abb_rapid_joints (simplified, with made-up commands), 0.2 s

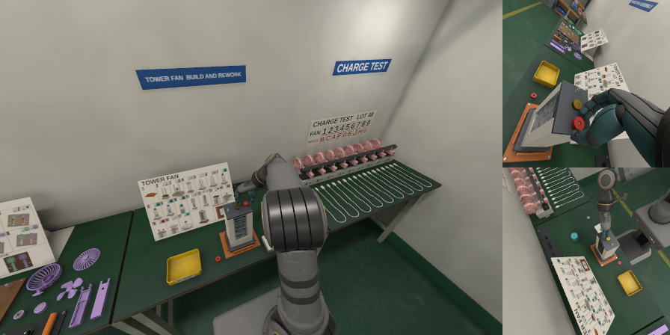R joints -22 14 -44 108 52 66 -104, 455 -15 258, 0 0 -100, 51 86 0, 30, tips 12 18 105, 19 61 105, 6 60 105. Torso joints 569. Base. Camera 21 128 775, 75 -29 -60, -36 -93 0
MoveAbsJ [-22.4,13.8,-44.5,107.7,51.6,66.1,-104.1], v10, fine, tool0;
g_MoveTo 29.8;
Set_thumb [12.4,18.0,104.6];
Set_index [19.4,60.9,105.2];
Set_middle [5.6,60.1,105.4];
Set_torso [568.9];
Set_base [0.0,0.0,0.0];

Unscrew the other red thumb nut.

MoveAbsJ [-31.4,-1.5,-44.6,121.1,38.1,36.5,-66.6], v400, fine, tool0;
g_MoveTo 28.7;
Set_thumb [12.4,18.3,104.6];
Set_index [19.6,60.4,105.6];
Set_middle [5.6,60.0,105.3];
Set_base [0.1,0.1,0.0];
